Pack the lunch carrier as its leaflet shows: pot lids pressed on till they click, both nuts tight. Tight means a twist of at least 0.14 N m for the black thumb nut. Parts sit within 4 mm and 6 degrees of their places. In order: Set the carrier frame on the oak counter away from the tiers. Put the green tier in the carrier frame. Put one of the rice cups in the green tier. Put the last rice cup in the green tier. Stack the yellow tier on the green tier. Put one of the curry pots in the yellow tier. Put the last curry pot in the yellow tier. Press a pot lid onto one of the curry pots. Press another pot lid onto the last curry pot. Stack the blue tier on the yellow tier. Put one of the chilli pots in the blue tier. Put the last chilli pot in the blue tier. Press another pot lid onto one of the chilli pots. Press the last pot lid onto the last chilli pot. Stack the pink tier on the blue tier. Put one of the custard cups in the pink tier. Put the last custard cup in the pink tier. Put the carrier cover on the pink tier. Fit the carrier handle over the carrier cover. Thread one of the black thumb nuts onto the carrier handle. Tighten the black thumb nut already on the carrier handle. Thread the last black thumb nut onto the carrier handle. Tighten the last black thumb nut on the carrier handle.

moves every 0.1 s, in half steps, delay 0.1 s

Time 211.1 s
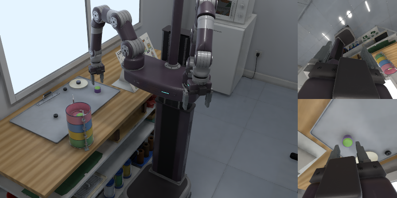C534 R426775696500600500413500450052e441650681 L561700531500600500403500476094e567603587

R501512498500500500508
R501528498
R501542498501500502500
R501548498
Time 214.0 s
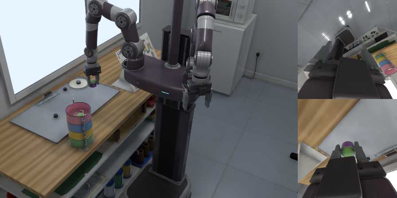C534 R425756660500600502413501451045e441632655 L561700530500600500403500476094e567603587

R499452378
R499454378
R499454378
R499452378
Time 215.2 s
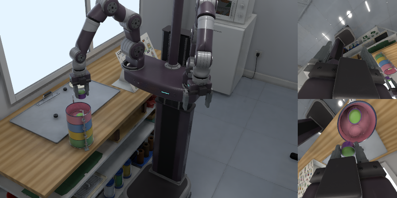C534 R422728584500600501413500451045e456617611 L561700530500600500403500476094e567603587

R501524458
R500522479
R500512492
hold
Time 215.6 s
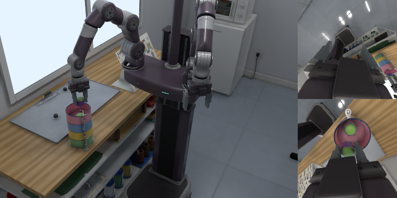C534 R422732578500600500413501451045e454620607 L561700530500600500403500476094e567603587

R502498501
hold
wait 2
R501498502
R499498504
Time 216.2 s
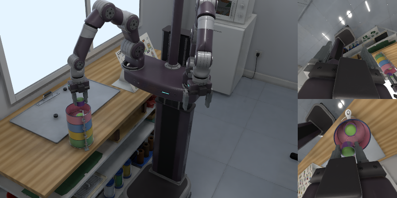C534 R422732577500600500413500451045e454620606 L561700530500600500403500476094e567603587

hold
hold
hold
R485502500
R471508502
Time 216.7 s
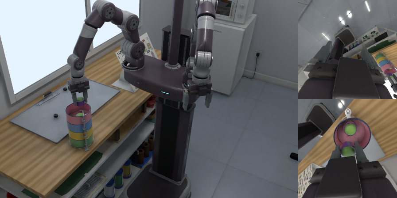C534 R422732578500600500413500451045e454620607 L561700530500600500403500476094e567603587

R474526503
R484544502
R494552502
R498550501
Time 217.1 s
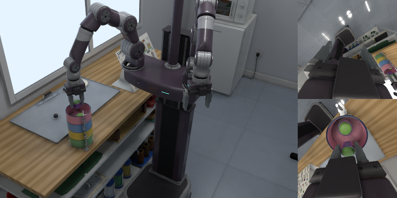C534 R417738578501600500413501451045e449625604 L561700530500600500403500476094e567603587

R502540501
R502528501
R502516501
R501510504
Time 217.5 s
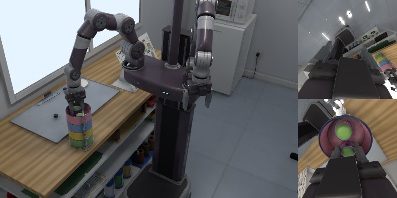C534 R416747578500600500413500451045e445630601 L561700530500600500403500476094e567603587

R501504504
R502502501
hold
hold
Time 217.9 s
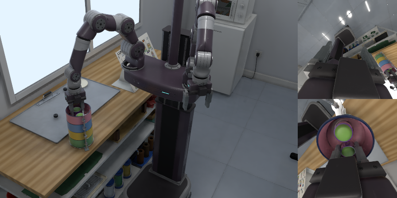C534 R416749578500600500413500451045e444631601 L561700530500600500403500476094e567603587

R502500501500500500515
R502500501500500500507
hold
hold
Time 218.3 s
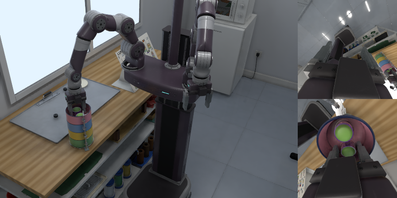C534 R416749578500600500413500450052e444632601 L561700530500600500403500476094e567603587

R501494502
R501478502
R501458502
R501438504
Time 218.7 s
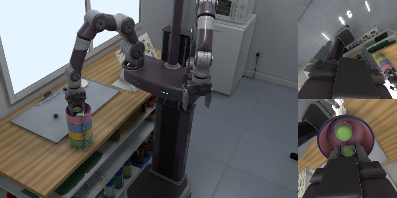C534 R416747578500600500413500450052e445630601 L561700530500600500403500476094e567603587

R497430511
R484454546
R467490584
R457516606
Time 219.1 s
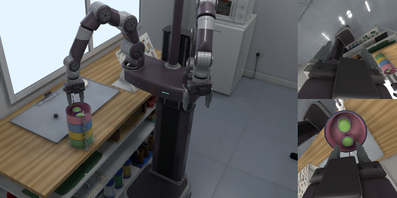C534 R415735582500600500413500451052e449623608 L561700530500600500403500476094e567603587

R455530612500498500500
R455536614
R455534614
R457534614
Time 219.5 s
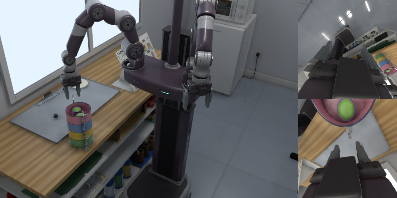C534 R405741605501600499414500450052e441625619 L561700530500600500403500476094e567603587

R457534614
R458534616
R459534615
R466534617502498501500
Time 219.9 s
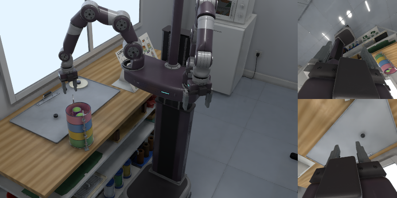C534 R396748629501600499414500450052e432631632 L561700530500600500403500476094e567603587

R471534618
R477534619
R484534621
R490534621
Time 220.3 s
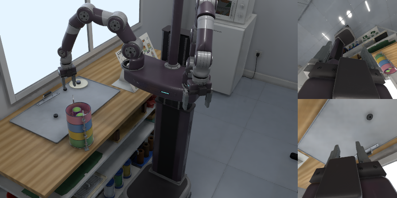C534 R390755654501600499414500449052e426639647 L560700530500600500403500476094e567603587

R495534622
R495534622503498503500
R495534622
R497534621
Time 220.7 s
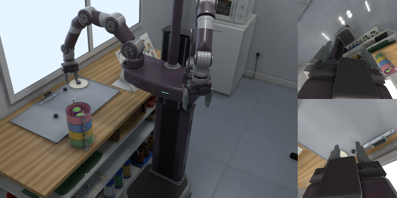C534 R388763680501600499414500449052e425648663 L560700530500600500403500476094e567603587

R498534619
R496530611
R496526599
R498522582502498501500
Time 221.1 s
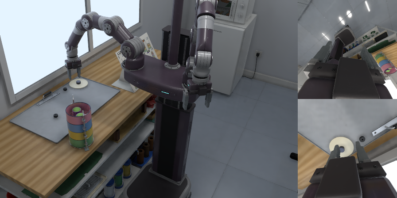C534 R388770705500600499414500448052e426661678 L561700531500600500403500476094e567603587

R499518563
R499512542
R501508525
R501502510
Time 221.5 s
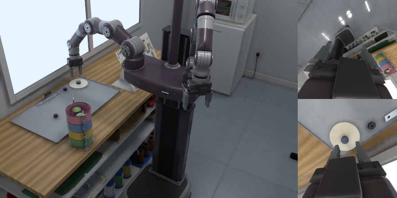C534 R387774719500600499415500448052e427671685 L561700531500600500403500476094e567603587

R501500502
hold
hold
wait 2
R501498496
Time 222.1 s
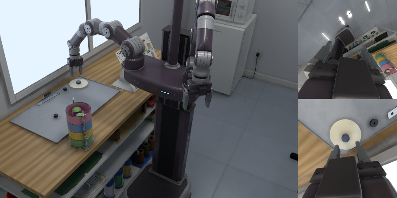C534 R387775720500600500415500448052e428672686 L561700531500600500403500476094e567603587

hold
hold
hold
R510510497
R517526495
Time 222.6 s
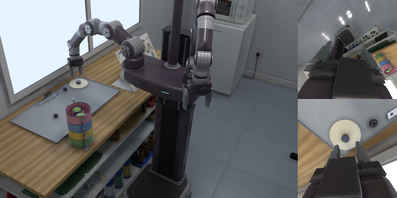C534 R387775720500600500415500448052e427672685 L561700531500600500403500476094e567603587

R513540496
R506548498
R502546499
R501540498
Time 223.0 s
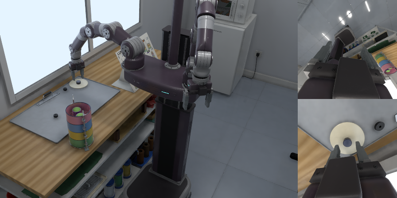C534 R389783720500600500415500448052e428678686 L561700531500600500403500476094e567603587

R501528498
R501516498
hold
hold
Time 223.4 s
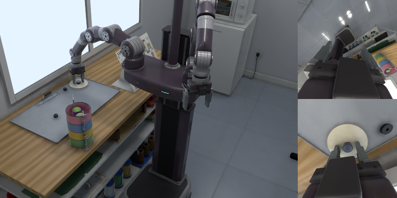C534 R390790720500600500415500448052e428684686 L561700531500600500403500476094e567603587

hold
R502498499500500500460
R500498500500500500460
R501498498500500500469
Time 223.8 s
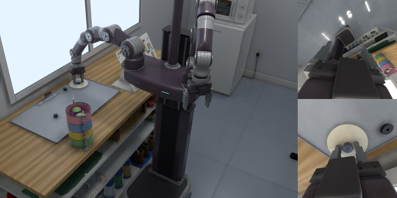C534 R390790720500600500415500448032e428684686 L561700531500600500403500476094e567603587

R501498498
R501488498
R501466498
R501440498
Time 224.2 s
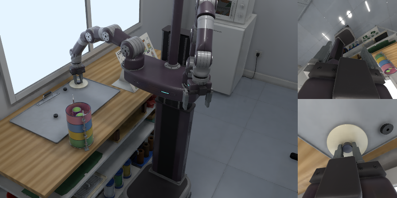C534 R390789720500600500415500448031e428684686 L561700531500600500403500476094e567603587

R502420493
R509412475
R519414441
R527424411
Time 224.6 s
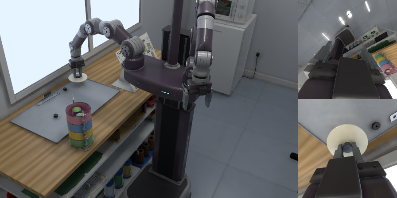C534 R390775718499600500415500448031e428668685 L561700531500600500403500476094e567603587

R533434393499500498500
R534440385
R534442383
R534444385
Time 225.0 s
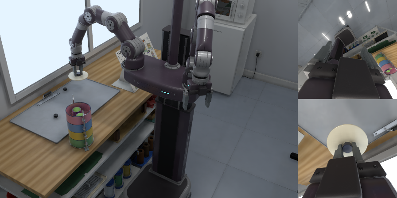C534 R396761697499600501415500448031e431647673 L561700530500600500403500476094e567603587

R536444384
R536444384
R536442382
R536442384
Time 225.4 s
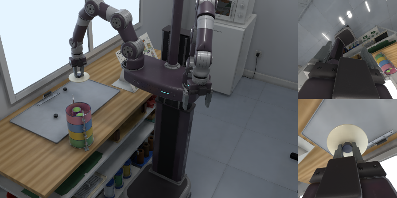C534 R402749673499600501415500448031e436632657 L561700530500600500403500476094e567603587

R536444384
R536444384
R536444384497500497500
R536444384
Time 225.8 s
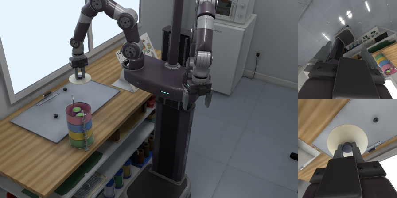C534 R409737648499600501415500448031e446620642 L561700530500600500403500476094e567603587

R534446385
R536452382
R537460380
R538472377
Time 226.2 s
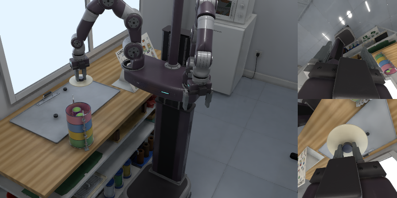C534 R415726624499600502415500448031e457613630 L561700530500600500403500476094e567603587

R538484375
R535494378
R533502387
R529506403
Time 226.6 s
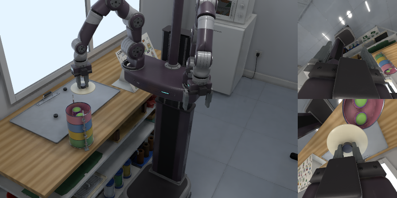C534 R422722598499600502415500448031e461612620 L561700530500600500403500476094e567603587

R524506423
R517504443
R511502466
R507500481
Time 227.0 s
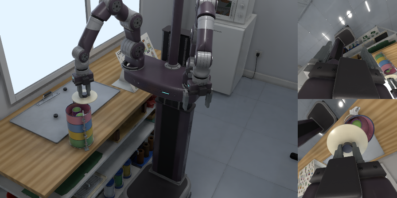C534 R427724580500600501415500448031e461614612 L561700530500600500403500476094e567603587

hold
hold
hold
hold
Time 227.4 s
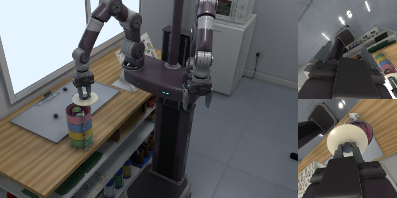C534 R428724578500600500415500448031e461615611 L561700530500600500403500476094e567603587

hold
R501498504
hold
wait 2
R486502494
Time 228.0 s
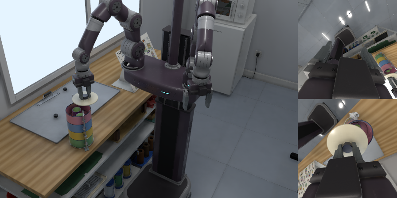C534 R428724578500600500415500448031e461615611 L561700530500600500403500476094e567603587

R469508486
R459516480
R459524480
R472536487
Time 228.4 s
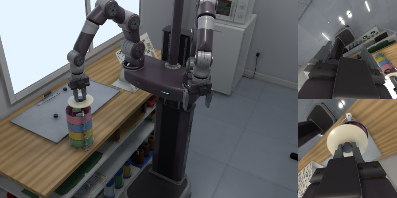C534 R421727575500600500415500448031e457617608 L561700530500600500403500476094e567603587

R488544495
R500536500
R502524501
R502518501
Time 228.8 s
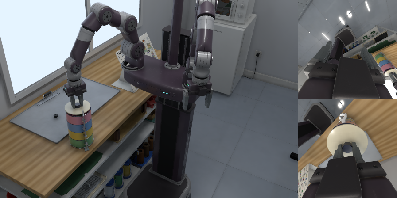C534 R418735574500600500415500448031e451623603 L561700530500600500403500476094e567603587

R502512501
R501504502
hold
hold
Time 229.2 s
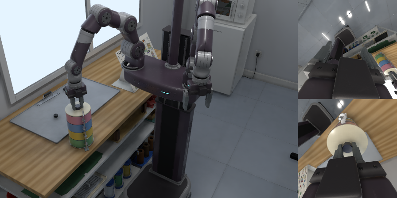C534 R418738574499600500415499448031e450625602 L561700530500600500403500476094e567603587

R502500501501500498515
R502500501501500498513
hold
hold
R501494502
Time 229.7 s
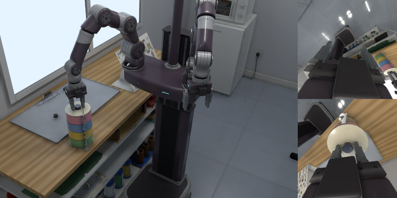C534 R418738574500600500415501448044e450625602 L561700530500600500403500476094e567603587

R501476502
R496458507500502500500
R477454538500512500500
R453460569500522500500
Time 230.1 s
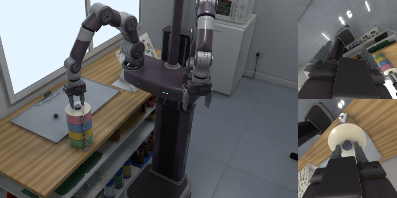C534 R418733574500600500415500448044e451622604 L561700530500600500403500476094e567603587

R432468592500528500500
R423478603502532499500
R421500605502534501500
R423520604501534504500
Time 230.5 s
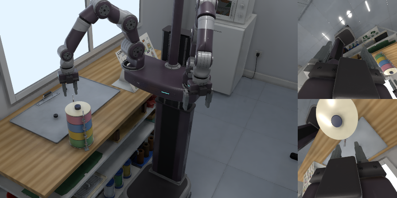C534 R405726592501600500406501465044e448619615 L561700530500600500403500476094e567603587

R427542601502532506500
R430556598504532505500
R431562594504532505500
R431564594502532506500
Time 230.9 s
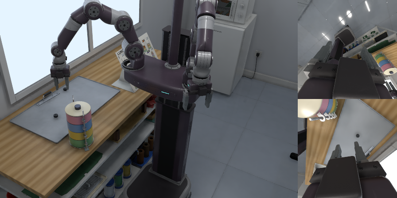C534 R390734613499600500401499489044e436626624 L561700530500600500403500476094e567603587

R431566596502532508500
R431566596502532508500
R431564594502532508500
R431566594502534506500
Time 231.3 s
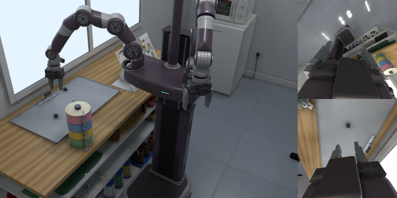C534 R375748633496600501401496512044e424639634 L560700530500600500403500476094e567603587

R433566594504534505500
R433564594504532507500
R435560589502530508500
R442556583502528506500
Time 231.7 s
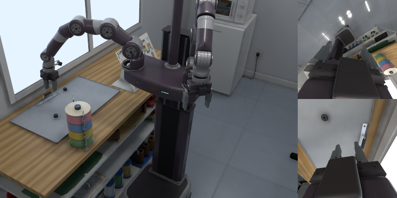C534 R361762653494600503407494535044e414657645 L560700530500600500403500476094e567603587

R452546567502522506500
R463536552502518506500
R474524534502512506500
R485514521501508504500
